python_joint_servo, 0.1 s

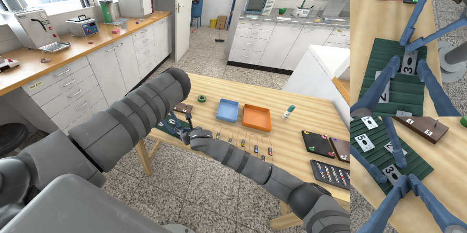R joints 53 7 -83 91 36 -69 -124, 552 188 24, 58 47 -67, 74 -64 20, 0. L joints 91 -13 128 77 -50 -111 56, 550 241 23, -6 -64 -77, -100 10 0, 38. Camera 93 33 629, 64 29 -71, 42 -91 0
right.servo_j([0.927, 0.120, -1.457, 1.594, 0.634, -1.200, -2.160])
right.gripper.move(0.000)
left.servo_j([1.595, -0.229, 2.238, 1.342, -0.872, -1.935, 0.973])
left.gripper.move(0.038)

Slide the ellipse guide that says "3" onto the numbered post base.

right.servo_j([0.929, 0.098, -1.459, 1.568, 0.631, -1.191, -2.162])
left.servo_j([1.590, -0.228, 2.238, 1.337, -0.871, -1.930, 0.972])
